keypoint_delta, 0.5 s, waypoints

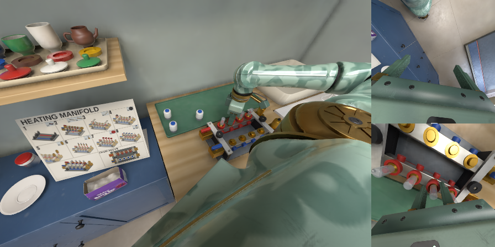R 206 418 376, 2 100 -2, -47 -1 -88, 32. L -446 287 -273, -1 100 0, -31 0 -95, 110. Base. Head -42 50. Camera 1410, 0 77 64, 100 0 0

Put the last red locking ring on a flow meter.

R500511499507501515494501488 L499500500 B500500500 E504498
